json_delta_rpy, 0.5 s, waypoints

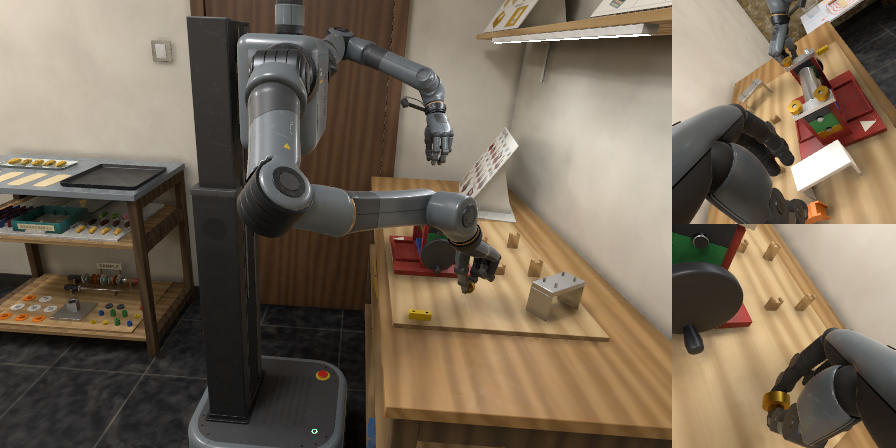R 484 -216 817, 1 1 -100, 80 60 1, 0, tips 17 35 123, 25 59 124, 6 45 63, -14 43 57. L 448 269 985, 0 0 -100, -28 96 0, 35, tips 17 -21 123, 26 -72 124, 6 -72 124, -13 -40 67. Base. Camera 238 -1076 1283, -5 93 -37, 100 7 4

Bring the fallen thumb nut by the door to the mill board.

{"right": {"position": {"x": -0.4, "y": -1.0, "z": -4.1}, "rotation": {"roll": 0.1, "pitch": -0.4, "yaw": -3.2}, "thumb": {"thumb_x": 3.0, "thumb_y": 10.2, "thumb_z": -2.6}, "index": {"index_x": -1.0, "index_y": -9.8, "index_z": -3.8}, "middle": {"middle_x": 0.0, "middle_y": 0.0, "middle_z": -0.1}, "ring": {"ring_x": 0.1, "ring_y": 0.1, "ring_z": 0.0}}, "left": {"position": {"x": 0.1, "y": -0.1, "z": -0.1}, "thumb": {"thumb_x": -0.1, "thumb_y": -0.1, "thumb_z": 0.0}, "index": {"index_x": -0.4, "index_y": 0.5, "index_z": 0.0}, "middle": {"middle_x": 0.0, "middle_y": -0.1, "middle_z": 0.0}, "ring": {"ring_x": -0.1, "ring_y": 0.0, "ring_z": 0.1}}, "base": {"forward": 0.1, "left": 0.0, "turn_left": 0.0}}
